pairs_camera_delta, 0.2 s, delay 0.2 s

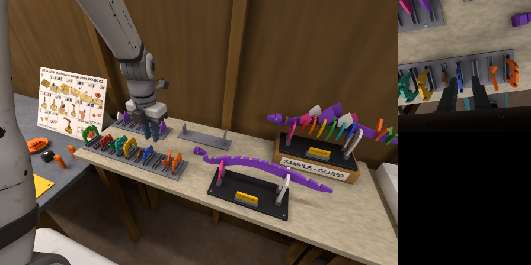R -152 12 602, 0 79 61, 91 26 -33, 22. Base. Camera 471, 1 -79 -61

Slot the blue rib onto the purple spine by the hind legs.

position x=-10 y=+11 z=+14 rotation rx=+0.0 ry=-2.7 rz=-1.6 | base forward=+0 left=+0 turn_left=+0.0
